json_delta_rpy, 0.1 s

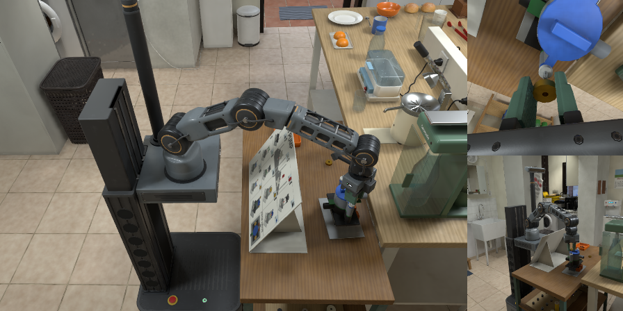R 622 -212 1068, 1 -1 -100, 73 68 0, 25. Base. Camera 301 -969 1964, -4 72 -69, 100 2 -4

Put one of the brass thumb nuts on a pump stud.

{"arm": {"position": {"x": 0.0, "y": -0.1, "z": -2.6}, "grip": 0.00}}
